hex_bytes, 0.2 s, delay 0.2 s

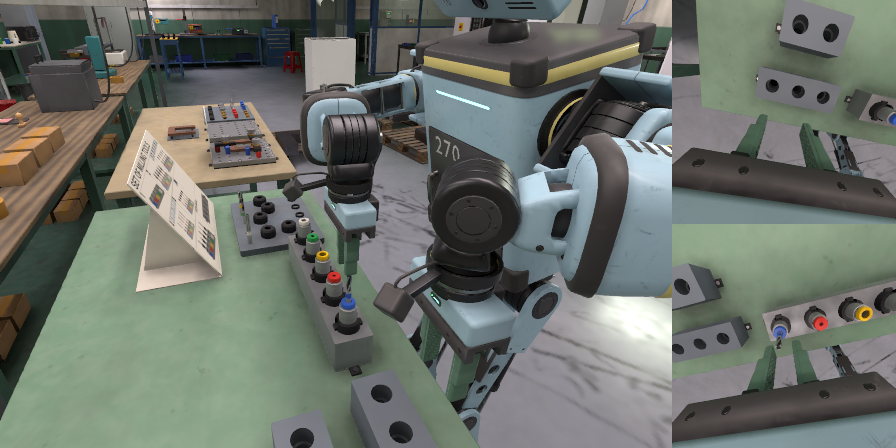R 21 369 540, 0 100 -1, -30 0 95, 24. L 122 355 308, 0 100 0, -31 0 95, 46. Base. Camera 1413, 0 48 88, 100 -1 0

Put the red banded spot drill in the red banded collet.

884A5485C80D81082FC87800800800800800800944800800800
